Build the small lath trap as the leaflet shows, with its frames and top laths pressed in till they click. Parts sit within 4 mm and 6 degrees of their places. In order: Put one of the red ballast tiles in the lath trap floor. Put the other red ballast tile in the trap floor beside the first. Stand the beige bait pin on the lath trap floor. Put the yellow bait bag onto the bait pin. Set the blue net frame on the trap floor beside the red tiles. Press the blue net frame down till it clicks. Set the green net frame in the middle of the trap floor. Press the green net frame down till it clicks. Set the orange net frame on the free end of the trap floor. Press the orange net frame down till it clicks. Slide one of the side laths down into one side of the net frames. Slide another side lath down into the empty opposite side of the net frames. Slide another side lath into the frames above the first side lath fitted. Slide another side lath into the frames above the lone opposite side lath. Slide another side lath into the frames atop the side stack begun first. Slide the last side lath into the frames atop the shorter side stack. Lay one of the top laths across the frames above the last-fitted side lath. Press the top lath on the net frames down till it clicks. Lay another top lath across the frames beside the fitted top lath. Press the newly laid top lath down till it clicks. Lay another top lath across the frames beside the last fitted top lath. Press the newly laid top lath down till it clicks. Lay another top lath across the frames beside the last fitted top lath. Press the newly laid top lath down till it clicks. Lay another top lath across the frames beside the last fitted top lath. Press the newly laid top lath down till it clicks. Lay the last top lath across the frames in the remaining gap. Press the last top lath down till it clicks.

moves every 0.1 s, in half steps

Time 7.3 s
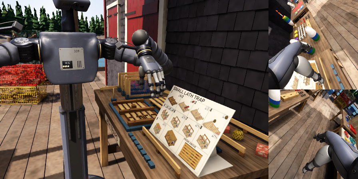C515 R399534383500600500541500409096t515488623i521606624m504606625r487607622l472604602e325532426 L515549437500600500459500591096t515512623i521394624m504394625r487393622l472396602e542539521

R503498503 B500500541
B500500547
L500500503 B500500553
R503500500 B500500558
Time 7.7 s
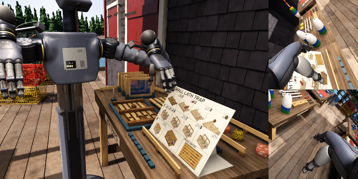C515 R421534384500600500553500415096t515488623i521606624m504606625r487607622l472604602e342532415 L528549454500600500447500585096t515512623i521394624m504394625r487393622l472396602e543539540

L503500501 B500500563
B500500567
B500500571
B500500574
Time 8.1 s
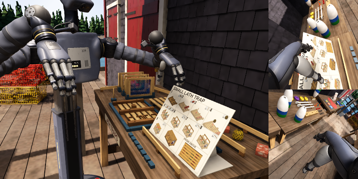C515 R452534390500600500569500428096t515488623i521606624m504606625r487607622l472604602e369532405 L543549480500600500430500572096t515512623i521394624m504394625r487393622l472396602e539539568

L499500503 B500500577
B500500579
B500500581
B500500583
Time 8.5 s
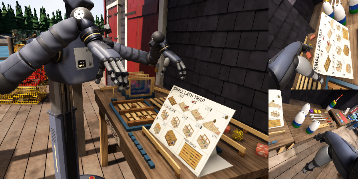C515 R486534405500600500585500447096t515488623i521606624m504606625r487607622l472604602e402532399 L552549514500600500415500553096t515512623i521394624m504394625r487393622l472396602e528539599

R500498502 B500500584
B500500584
B500500583
B500500582
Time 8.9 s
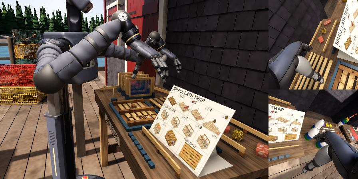C515 R517534430500600500595500470096t515488623i521606624m504606625r487607622l472604602e437532403 L553549552500600500404500530096t515512623i521394624m504394625r487393622l472396602e508539628

R498500500 B500500580
B500500578
B500500575
B500500572
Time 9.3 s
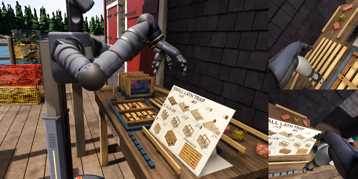C515 R540534460500600500600500494096t515488623i521606624m504606625r487607622l472604602e468532414 L545549587500600500400500506096t515512623i521394624m504394625r487393622l472396602e483539650

B500500568
B500500564
B500500559
R499500497 B500500554
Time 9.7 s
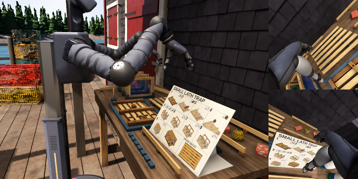C515 R552534488500600500599500514096t515488623i521606624m504606625r487607622l472604602e492532429 L533549613500600499401500486096t515512623i521394624m504394625r487393622l472396602e460539663

B500500549
L501498498 B500500543
B500500537
R500500497 L500500497 B500500530
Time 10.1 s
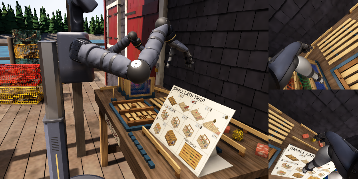C515 R558534508500600500596500527096t515488623i521606624m504606625r487607622l472604602e506532441 L521549630500600499404500473096t515512623i521394624m504394625r487393622l472396602e442539668

L500500497 B500500523
B500500517
R498500496 L503498497 B500500510
hold
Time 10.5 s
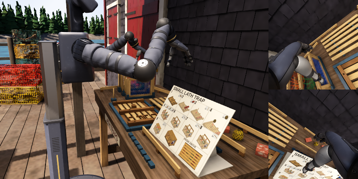C515 R559534516500600500595500533096t515488623i521606624m504606625r487607622l472604602e511532446 L516549636500600500405500467096t515512623i521394624m504394625r487393622l472396602e435539670

L500500497
hold
hold
hold
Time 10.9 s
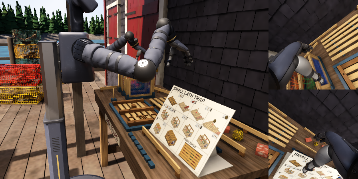C515 R559534515500600500595500533096t515488623i521606624m504606625r487607622l472604602e510532446 L516549635500600500405500467096t515512623i521394624m504394625r487393622l472396602e435539670

hold
E490502
E465506
E435511
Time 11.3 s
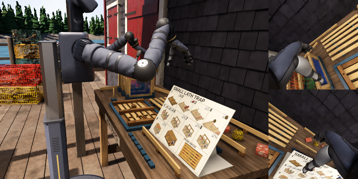C515 R559534515500600500595500532096t515488623i521606624m504606625r487607622l472604602e510532446 L516549635500600500405500467096t515512623i521394624m504394625r487393622l472396602e435539670

E416514
E418514
E442510
hold
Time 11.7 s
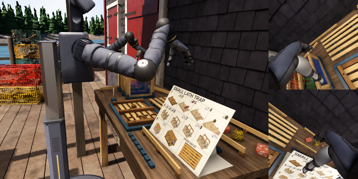C515 R559534515500600500595500532096t515488623i521606624m504606625r487607622l472604602e510532446 L516549635500600500405500467096t515512623i521394624m504394625r487393622l472396602e435539670

hold
hold
hold
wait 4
Li501500500m501500500r500516501l500505502
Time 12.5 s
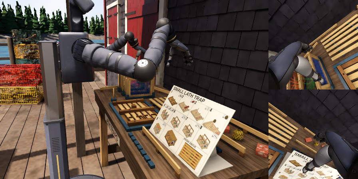C515 R559534515500600500595500532096t515488623i521606624m504606625r487607622l472604602e510532446 L516549635500600500405500467096t515512623i521394624m504394625r487393622l472396602e435539670

Li502500500r500543492l502529507
Li502500500m502500500r502562465l506558491
Lr503547448l507558463
Ll505531455
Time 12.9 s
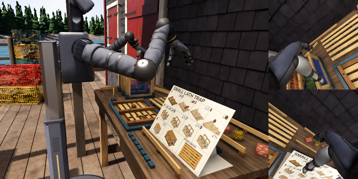C515 R559534515500600500595500532096t515488623i521606624m504606625r487607622l472604602e510532446 L516549635500600500405500467096t515512623i523395624m506394625r489457589l478455593e435539670

Lr501503481l501507468
Ll500500490
Lr500499496l500500495
Lr500500498l500500498
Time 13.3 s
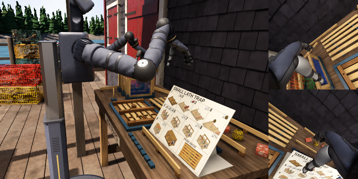C515 R559534515500600500595500532096t515488623i521606624m504606625r487607622l472604602e510532446 L516549635500600500405500467096t515512623i523394624m506394625r490460569l479462562e435539670

Ri501500500m501500500r500484501l500495502 Lr500500498
Ri502500500r500456492l502471507 Lr500500499l500499499
Ri502500500m502500500r502438465l506442491
Rr503453448l507442463
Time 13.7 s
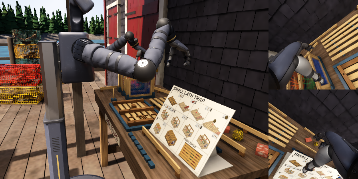C515 R559534515500600500595500532096t515488623i523605624m505606625r488560611l474571608e510532446 L516549635500600500405500467096t515512623i523394624m506394625r490460567l478461560e435539670

Rr502480458l505469455
Rr501497481l501493468
Rl500502488
Rr500500498l500500496
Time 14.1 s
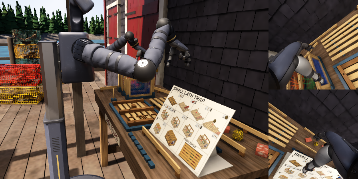C515 R559534515500600500595500532096t515488623i523606624m506606625r490539570l479539562e510532446 L516549635500600500405500467096t515512623i523394624m506394625r490460567l478461559e435539670

Rr500501496l500500498
R497502503502498501500r500500498
R494504511505498504500r500500498
R490506516508498507500r500500499e499498497
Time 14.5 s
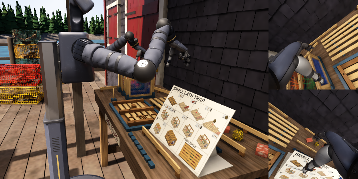C515 R558535516499600502594501533096t515488623i523606624m506606625r490540567l478539560e510532446 L516549635500600500405500467096t515512623i523394624m506394625r490460567l478461559e435539670

R488506521512496508500e496496492
R484508526515494512500e496498492
R479510531518494515500e495496490
R474510533521494518500e493498489
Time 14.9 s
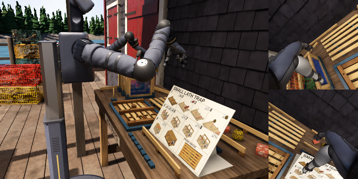C515 R555537523490599512593505537096t515488623i523606624m506606625r490540566l478539560e510531445 L516549635500600500405500467096t515512623i523394624m506394625r490460567l478461559e436539670

R470508538526494522500e493498489
R467506541529496525500e493500489
R462502542533498528500e491502489
R457496544535498533500e491500489
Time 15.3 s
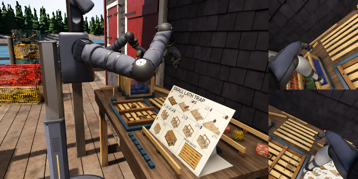C515 R546538532472590532590513542096t515488623i523606624m506606625r490540566l478539560e508531442 L516549635500600500405500467096t515512623i523394624m506394625r490460567l478461559e436539670

R454490546537500538500e491496489
R457482544537504545500e492494487
R458474541540506550500e490498486
R463464538542510555500e488502485
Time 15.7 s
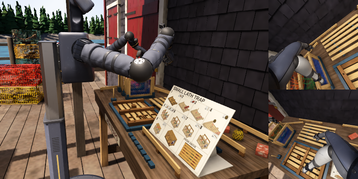C515 R536533543447563556584529546096t515488623i523606624m506606625r490540566l478539560e506530440 L516549635500600500405500467096t515512623i523394624m506394625r490460567l478461559e435539670

R472456533543514559500e487496483
R483448526543518564500e486494480
R495444520543520570500e487494483
R512440513544524575500e485498482
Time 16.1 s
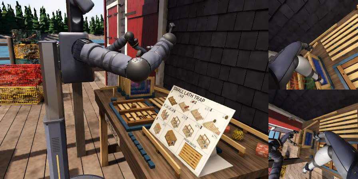C515 R531520550437512577570551550096t515488623i523606624m506606625r490540566l478539560e503529436 L516549635500600500405500467096t515512623i523394624m506394625r490460567l478461559e436539670

R530436504544528581500e486498485
R547436493544530587500e483500481
R562436481544532592500e483496481
R574444471543532595500e483496481
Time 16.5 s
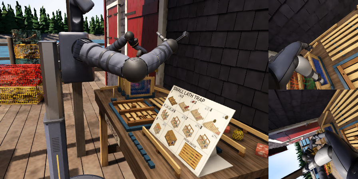C515 R543503549469451582541571558096t515488623i523606624m506606625r490540566l478539560e500528432 L516549635500600500405500467096t515512623i523394624m506394625r490460567l478461559e435539670

R581454462545530602500e483496481
R578466457548526612500e484494484
R568478458550520617500
R556492460550512617500
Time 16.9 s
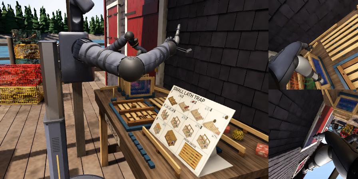C515 R562495539539428558496562579096t515488623i523606624m506606625r490540566l478539560e497527429 L516549635500600500405500467096t515512623i523394624m506394625r490460567l478461559e435539670

R544508465550508617500
R537526466551508615500
R525540471552508613500
R516550474550510613500e489498490
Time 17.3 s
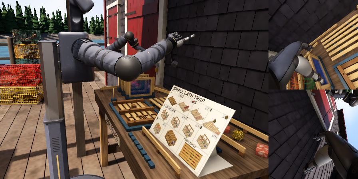C515 R573501531590471532469508595096t515488623i523606624m506606625r490540566l478539560e494526427 L516549635500600500405500467096t515512623i523394624m506394625r490460567l478461559e435539670

R512556472549516610500e491490490
R509554467544524600500e494490494
R509546461536532586500e497492497
R506540458529536576500
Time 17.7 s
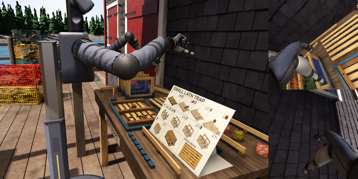C515 R575515523592535516499461592096t515488623i523606624m506606625r490540566l478539560e493524425 L516549635500600500405500467096t515512623i523394624m506394625r490460567l478461559e435539670

R498538457524536570500
R489538458522536565500
R482534462519536560500
R474532466517534555500
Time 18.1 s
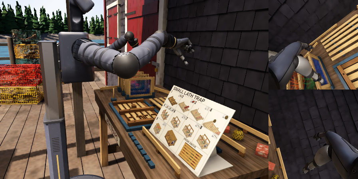C515 R572525513567574504544456578096t515488623i523606624m506606625r490540566l478539560e493523425 L516549635500600500405500467096t515512623i523394624m506394625r490460567l478461559e435539670

R469528468516534552500
R466526469513532549500
R465522473510530544500
R464518475508528539500
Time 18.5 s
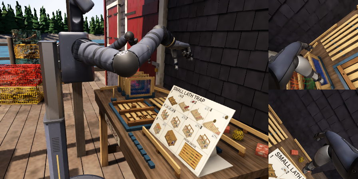C515 R564532506536593501575470559096t515488623i523606624m506606625r490540566l478539560e493522425 L516549635500600500405500467096t515512623i523394624m506394625r490460567l478461559e435539670

R463516479505526534500
R467514480504524531500
R471510481503520527500
R474506484501518522500
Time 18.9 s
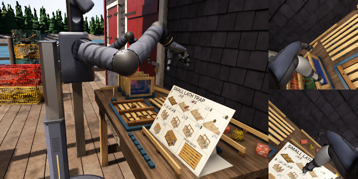C515 R555535502513599500589488543096t515488623i523606624m506606625r490540566l478539560e492521425 L516549635500600500405500467096t515512623i523394624m506394625r490460567l478461559e435539670

R475506487500516519500
R481504489501512515500
R486502491500508511500
R489502494500506506500
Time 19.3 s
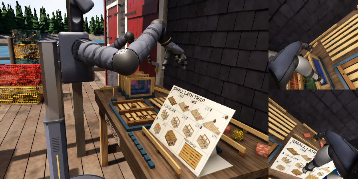C515 R550536499502600500594498534096t515488623i523606624m506606625r490540566l478539560e493520425 L516549635500600500405500467096t515512623i523394624m506394625r490460567l478461559e435539670

hold
R498500499499500502500
hold
hold
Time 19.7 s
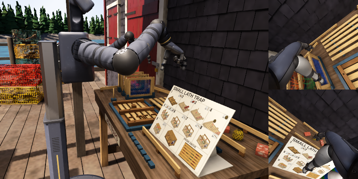C515 R549537499500600500595500533096t515488623i523606624m506606625r490540566l478539560e493520425 L516549635500600500405500467096t515512623i523394624m506394625r490460567l478461559e435539670

R519512494498492499500t500505501i500491501m500494500
R539526486497484501500t500512501i500485501m500488500
R554538479495478502500t500512501i501486500m500488500
R566544474495472502500t500513500i501490500m500488500
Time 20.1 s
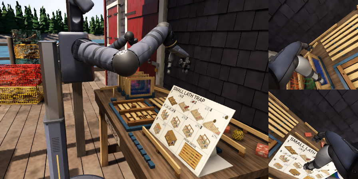C515 R557542496499600498590502543080t515498624i523591625m506596625r490540566l478539560e493522425 L516549635500600500405500467096t515512623i523394624m506394625r490460567l478461559e435539670

R571548474493470502500t500505500i500495500m500495500
R569548473494470500500t500506500m500495500
R568546475494470500500m500499500
R566544474494472500500t500513500i500494500m500494500r500501498l500501498
